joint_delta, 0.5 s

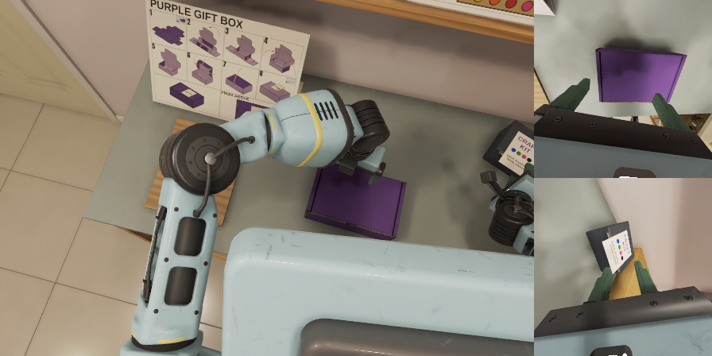R joints 111 44 -125 91 14 -60 25, 670 -375 128, 82 -36 -46, 42 -17 89, 40. L joints 129 12 -121 79 117 -65 47, 542 48 183, -1 -7 -100, -18 -98 7, 110. Torso joints 453. Base. Camera 214 151 977, 31 8 -95, 27 -96 0

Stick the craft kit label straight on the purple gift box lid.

R424459510412400506571500 L500501501501499499496446 B500500500
